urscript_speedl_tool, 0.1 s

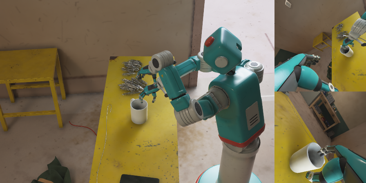R 17 1226 1362, -16 99 -1, -98 -16 -8, 42, tips 10 5 82, 15 57 83, 4 57 83, -6 26 43, -14 26 39. L 21 960 1179, 0 100 0, 67 0 -74, 63, tips 10 8 81, 14 -69 82, 3 -70 83, -8 -70 80, -19 -69 68. Camera 1857, -2 65 76, 100 2 0

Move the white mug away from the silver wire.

speedl(in_tool([0.000, 0.001, 0.027, -0.47, 0.02, 0.01]), a=5) # right
rq_move(87) # right
set_thumb([0.000, 0.000, 0.000]) # right
set_index([0.000, 0.000, 0.000]) # right
set_middle([0.000, 0.000, 0.000]) # right
set_ring([0.000, 0.000, 0.000]) # right
set_little([0.000, 0.000, 0.000]) # right
speedl(in_tool([0.000, 0.000, 0.000, 0.00, 0.00, 0.00]), a=5) # left
rq_move(0) # left
set_thumb([0.000, 0.000, 0.000]) # left
set_index([0.000, 0.000, 0.000]) # left
set_middle([0.000, 0.000, 0.000]) # left
set_ring([0.000, 0.000, 0.000]) # left
set_little([0.000, 0.000, 0.000]) # left
